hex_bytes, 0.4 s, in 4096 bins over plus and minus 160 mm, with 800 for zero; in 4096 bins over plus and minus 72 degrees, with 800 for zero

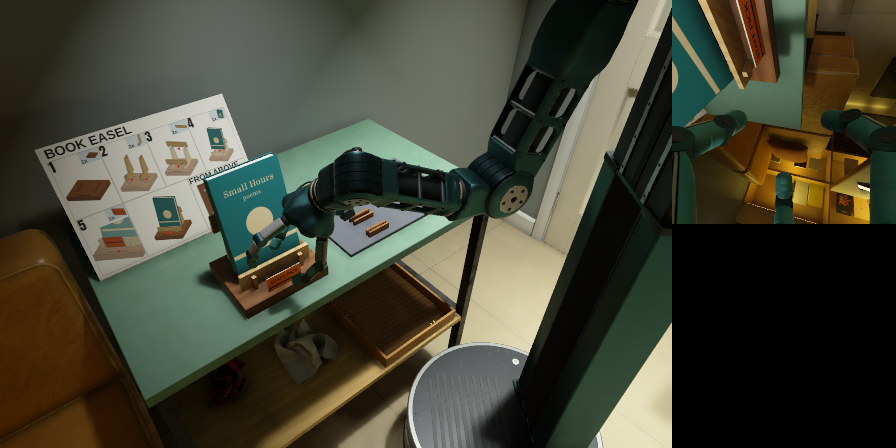R -122 558 587, -57 81 -13, 13 -6 -99, 79, tips 0 -48 153, 41 24 153, -42 24 153. Base. Camera 1526, -2 63 77, 100 3 0

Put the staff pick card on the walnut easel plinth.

done
